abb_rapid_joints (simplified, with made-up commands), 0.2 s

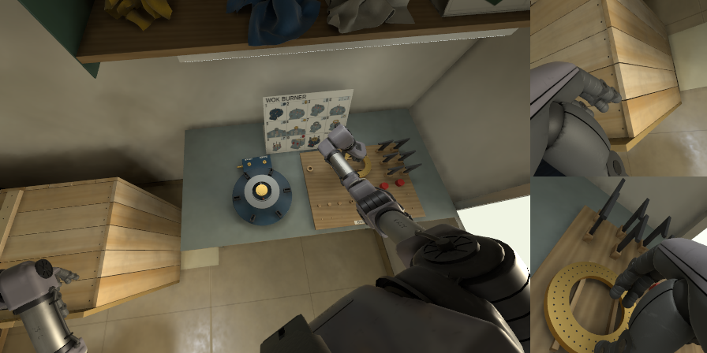R joints 12 25 59 -12 -89 115, 358 -605 113, -4 -5 -100, -53 -84 6, 45, tips 15 17 124, 23 77 125, 5 77 126, -11 40 66, -27 38 59. L joints 12 37 99 23 -105 0, 410 524 292, -54 21 -81, -84 -13 52, 96, tips 15 12 123, 26 -105 124, 5 -106 125, -16 -106 122, -40 -102 103. Torso joints 786. Base. Camera 208 -29 943, 31 -19 -93, -53 -85 0
T_ROB_R: MoveAbsJ [11.7,25.1,58.6,-12.2,-89.3,114.9], v10, fine, tool0;
T_ROB_R: g_MoveTo 44.9;
T_ROB_R: Set_thumb [14.8,17.0,124.0];
T_ROB_R: Set_index [23.2,77.0,125.4];
T_ROB_R: Set_middle [5.0,76.6,125.6];
T_ROB_R: Set_ring [-11.3,40.1,65.7];
T_ROB_R: Set_little [-27.0,37.6,59.0];
T_ROB_L: MoveAbsJ [12.0,37.4,98.6,23.3,-105.1,0.3], v10, fine, tool0;
T_ROB_L: g_MoveTo 96.0;
T_ROB_L: Set_thumb [15.0,12.0,123.1];
T_ROB_L: Set_index [25.9,-105.4,124.4];
T_ROB_L: Set_middle [5.0,-106.2,125.3];
T_ROB_L: Set_ring [-16.1,-106.4,121.7];
T_ROB_L: Set_little [-39.7,-102.0,103.2];
Set_torso [785.8];
Set_base [0.0,0.0,0.0];

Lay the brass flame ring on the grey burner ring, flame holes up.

T_ROB_R: MoveAbsJ [14.1,23.3,49.7,-14.5,-82.7,116.9], v200, fine, tool0;
T_ROB_R: g_MoveTo 45.5;
T_ROB_R: Set_thumb [14.7,16.8,124.0];
T_ROB_R: Set_index [23.0,77.4,125.4];
T_ROB_R: Set_middle [5.0,76.5,125.6];
T_ROB_R: Set_ring [-11.5,39.9,65.4];
T_ROB_R: Set_little [-27.4,37.7,58.8];
T_ROB_L: MoveAbsJ [11.9,37.4,98.6,23.3,-105.1,0.3], v10, fine, tool0;
